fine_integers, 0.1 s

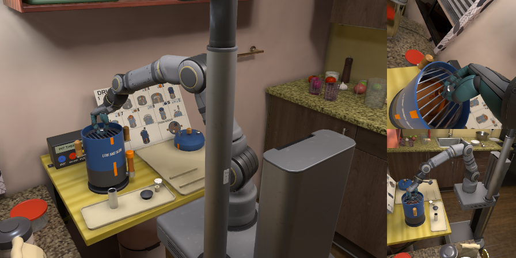R 552 188 220, 4 0 -100, 87 49 4, 11, tips 12 26 105, 21 47 105, 6 52 105. Base. Camera -489 519 718, 74 -52 -43, -57 -82 0
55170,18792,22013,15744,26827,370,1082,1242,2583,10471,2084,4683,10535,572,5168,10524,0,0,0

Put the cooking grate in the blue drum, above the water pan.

55214,18770,21967,15754,26822,364,0,1383,3192,10319,1933,4430,10433,522,4819,10372,-4,-11,3
